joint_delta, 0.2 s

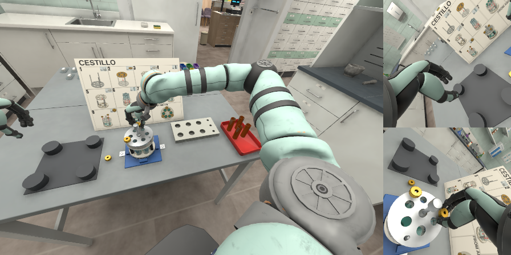R joints 92 67 -81 109 90 -58 52, 540 -138 116, -1 -1 -100, 83 55 -1, 20, tips 11 23 105, 20 56 106, 5 56 105. L joints 119 63 -104 98 103 -54 60, 587 136 202, 0 0 -100, -94 34 0, 28, tips 13 -19 105, 20 -59 106, 5 -60 106. Torso joints 221. Base. Camera 141 -52 496, 52 -47 -71, -60 -79 9

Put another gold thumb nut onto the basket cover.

R450490560411740522043501t500500500i500499500m500500500 L500500500499500500499500t500500500i500500500m500500500 B500500500
